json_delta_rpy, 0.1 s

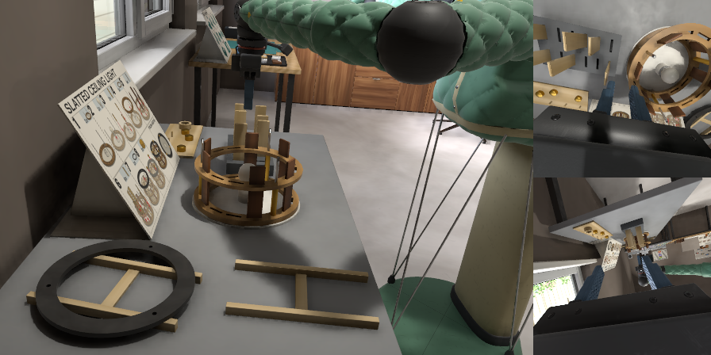R 702 -524 972, 15 89 -42, -99 17 1, 66. L 729 104 960, 0 1 -100, 6 100 1, 26. Camera 791 1214 1259, -10 -91 -41, -99 8 8

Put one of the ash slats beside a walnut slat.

{"right": {"position": {"x": 0.3, "y": 0.0, "z": -0.2}}, "left": {"position": {"x": 2.9, "y": -9.7, "z": -7.0}, "rotation": {"roll": 0.0, "pitch": -0.1, "yaw": 0.4}}}
